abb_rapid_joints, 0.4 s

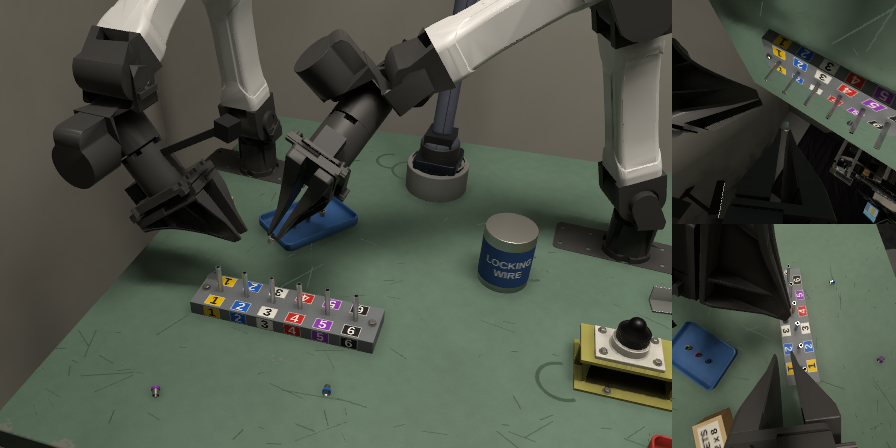R joints -1 9 112 60 55 80, 352 -170 103, 0 57 -82, 99 13 9, 17. L joints 63 16 105 7 127 54, 351 -112 116, 82 -29 -50, 7 91 -41, 9. Camera 899 188 577, -75 -31 -59, -38 92 0
T_ROB_R: MoveAbsJ [-0.6,8.5,112.4,59.5,55.2,80.1], vmax, fine, tool0;
T_ROB_R: g_MoveTo 17.5;
T_ROB_L: MoveAbsJ [63.2,16.2,105.4,7.0,127.0,54.1], vmax, fine, tool0;
T_ROB_L: g_MoveTo 8.8;

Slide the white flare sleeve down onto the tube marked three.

T_ROB_R: MoveAbsJ [-9.0,6.7,110.5,68.2,54.9,71.5], vmax, fine, tool0;
T_ROB_L: MoveAbsJ [61.2,16.2,106.0,4.4,120.5,38.0], vmax, fine, tool0;
T_ROB_L: g_MoveTo 5.2;
